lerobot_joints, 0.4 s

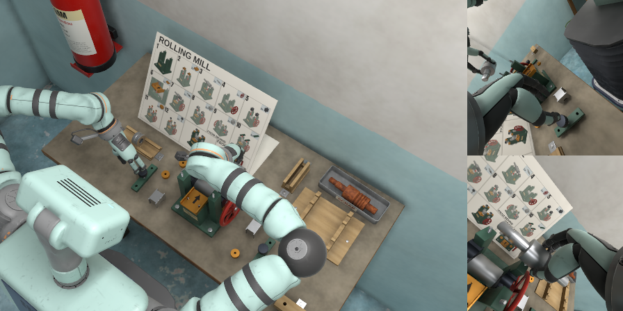R joints 116 55 -83 115 102 -96 118, 501 -59 220, 0 0 -100, 100 0 0, 35, tips 13 15 105, 21 62 105, 4 63 105. L joints 74 90 -62 128 137 -62 -27, 381 193 133, 0 0 -100, 0 100 0, 36, tips 13 -15 105, 18 -63 105, 3 -64 105. Torso joints 199. Base. Camera 16 -444 1335, 40 31 -86, 60 -80 -1
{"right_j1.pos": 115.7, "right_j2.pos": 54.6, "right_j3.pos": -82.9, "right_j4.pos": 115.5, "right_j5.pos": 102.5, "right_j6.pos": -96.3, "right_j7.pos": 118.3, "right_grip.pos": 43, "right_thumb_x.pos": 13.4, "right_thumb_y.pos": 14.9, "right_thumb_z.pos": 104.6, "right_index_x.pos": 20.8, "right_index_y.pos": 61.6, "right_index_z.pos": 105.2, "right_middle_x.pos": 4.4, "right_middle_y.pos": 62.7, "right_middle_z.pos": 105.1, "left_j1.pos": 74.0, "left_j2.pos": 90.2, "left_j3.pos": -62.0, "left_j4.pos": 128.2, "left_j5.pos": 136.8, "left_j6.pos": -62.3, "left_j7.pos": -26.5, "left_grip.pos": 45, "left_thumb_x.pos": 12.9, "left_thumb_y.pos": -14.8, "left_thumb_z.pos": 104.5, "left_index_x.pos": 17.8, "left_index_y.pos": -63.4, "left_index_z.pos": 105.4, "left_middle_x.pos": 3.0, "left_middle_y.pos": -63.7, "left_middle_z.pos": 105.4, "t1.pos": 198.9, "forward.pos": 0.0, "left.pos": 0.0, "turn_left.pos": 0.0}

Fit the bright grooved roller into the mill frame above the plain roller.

{"right_j1.pos": 120.3, "right_j2.pos": 45.7, "right_j3.pos": -85.0, "right_j4.pos": 115.5, "right_j5.pos": 104.8, "right_j6.pos": -98.3, "right_j7.pos": 128.4, "right_grip.pos": 25, "right_thumb_x.pos": 19.9, "right_thumb_y.pos": 60.2, "right_thumb_z.pos": 82.4, "right_index_x.pos": 16.7, "right_index_y.pos": 32.9, "right_index_z.pos": 94.0, "right_middle_x.pos": 4.3, "right_middle_y.pos": 46.3, "right_middle_z.pos": 99.1, "left_j1.pos": 74.2, "left_j2.pos": 90.3, "left_j3.pos": -62.0, "left_j4.pos": 128.3, "left_j5.pos": 136.8, "left_j6.pos": -62.4, "left_j7.pos": -26.3, "left_grip.pos": 45, "left_thumb_x.pos": 12.9, "left_thumb_y.pos": -14.9, "left_thumb_z.pos": 104.6, "left_index_x.pos": 17.8, "left_index_y.pos": -63.9, "left_index_z.pos": 105.4, "left_middle_x.pos": 3.0, "left_middle_y.pos": -63.7, "left_middle_z.pos": 105.3, "t1.pos": 198.2, "forward.pos": -0.1, "left.pos": -0.1, "turn_left.pos": 0.0}
